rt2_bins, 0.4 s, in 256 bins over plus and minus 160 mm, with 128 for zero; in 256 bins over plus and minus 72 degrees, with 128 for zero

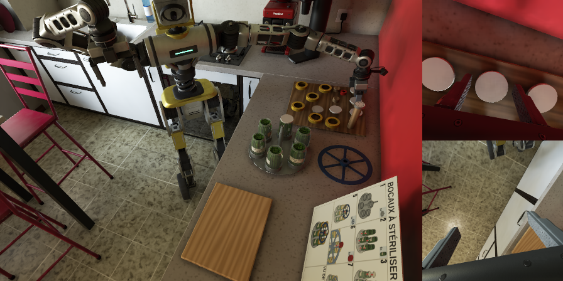R 330 -240 1298, 0 0 -100, 0 100 0, 110. L 356 734 926, 8 12 -99, 82 -57 0, 67. Base. Camera 1106 -112 1725, -68 12 -73, 27 96 -10

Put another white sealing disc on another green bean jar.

0 128 128 128 128 128 128 0 128 128 128 128 128 128 167 128 128 128
